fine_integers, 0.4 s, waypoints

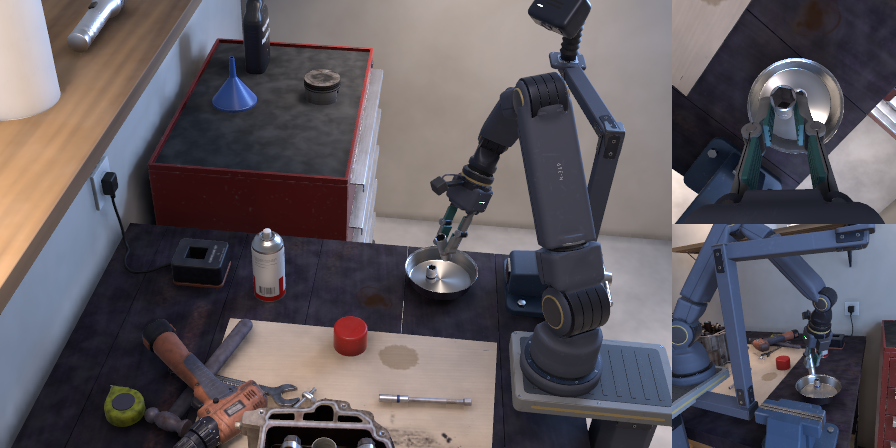R 300 -315 986, 31 28 -91, 66 -75 0, 20. Camera 378 979 2000, 9 -79 -61, -99 -12 1
29974,-31517,98585,-27368,-10368,-5942,2010

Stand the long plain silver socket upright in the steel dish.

28518,-36229,95085,-25244,-10295,-9246,1048
